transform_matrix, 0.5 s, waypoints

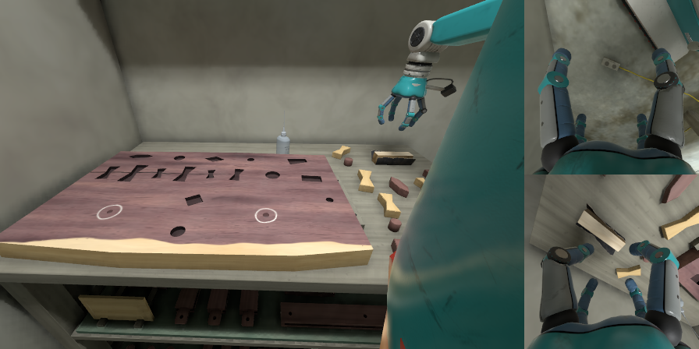R 203 -822 940, 7 -2 -100, 86 50 5, 67, tips 0 -40 123, 40 0 123, 0 40 123, -41 0 123. L 44 375 464, 0 0 -100, 0 -100 0, 126, tips 0 73 123, 73 0 123, 0 -73 123, -73 0 123. Base. Head -52 30. Camera 131 -71 1127, 53 -68 -50, -79 -61 0
right matrix: -0.498 0.865 0.066 0.203 0.866 0.500 -0.018 -0.822 -0.049 0.048 -0.998 0.940; gripper: 0.067; thumb: 0.000 -0.040 0.123; index: 0.040 0.000 0.123; middle: 0.000 0.040 0.123; ring: -0.041 0.000 0.123
left matrix: 1.000 -0.002 0.000 0.044 -0.002 -1.000 -0.001 0.375 0.000 0.001 -1.000 0.464; gripper: 0.126; thumb: 0.000 0.073 0.123; index: 0.073 0.000 0.123; middle: 0.000 -0.073 0.123; ring: -0.073 0.000 0.123
base: 0.000 0.000 0.000
head: -0.909 0.527

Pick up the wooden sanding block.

right matrix: -0.599 0.801 0.010 0.187 0.800 0.599 -0.044 -0.834 -0.041 -0.019 -0.999 0.943; middle: 0.000 0.041 0.123; ring: -0.040 0.000 0.123
left matrix: 1.000 -0.002 -0.001 0.044 -0.002 -1.000 -0.001 0.375 -0.001 0.001 -1.000 0.464
